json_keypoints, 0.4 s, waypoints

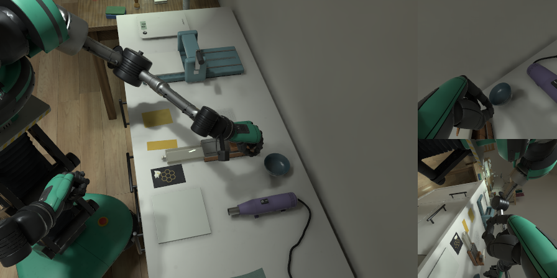R 383 -26 1087, 33 58 -74, -75 64 17, 0, tips 33 78 94, 29 110 122, 5 40 64, -10 38 59, -22 38 54. L 611 380 960, 18 17 -97, -67 -70 -24, 0, tips 16 -46 122, 16 -57 126, 6 -44 74, -9 -40 66, -21 -39 59. Camera 776 -222 1815, -28 54 -80, 85 53 6
{"right": {"points": [343.2, -95.8, 1176.0, 390.3, -32.1, 1085.3, 375.2, -19.4, 1088.6], "thumb": [33.0, 78.3, 94.4], "index": [28.9, 110.0, 121.7], "middle": [5.3, 40.4, 64.2], "ring": [-9.7, 37.6, 58.6], "little": [-22.1, 37.8, 54.5]}, "left": {"points": [589.3, 360.1, 1076.6, 603.8, 372.9, 957.8, 617.2, 386.9, 962.6], "thumb": [16.4, -46.3, 122.0], "index": [15.8, -57.1, 126.0], "middle": [6.4, -44.0, 74.2], "ring": [-9.5, -39.7, 65.8], "little": [-21.3, -39.4, 59.3]}}

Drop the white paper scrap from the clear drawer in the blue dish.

{"right": {"points": [343.6, -95.5, 1175.7, 390.2, -31.3, 1085.1, 375.1, -18.6, 1088.5], "thumb": [33.1, 78.4, 94.4], "index": [29.1, 109.2, 121.7], "middle": [5.2, 40.1, 64.5], "ring": [-9.7, 37.6, 58.4], "little": [-21.9, 37.8, 54.5]}, "left": {"points": [636.8, 400.1, 1042.2, 661.9, 424.9, 927.1, 675.6, 437.5, 934.6], "thumb": [17.5, -50.8, 120.9], "index": [17.0, -52.3, 124.4], "middle": [6.5, -43.3, 73.4], "ring": [-9.5, -39.7, 65.9], "little": [-21.1, -39.5, 59.4]}}
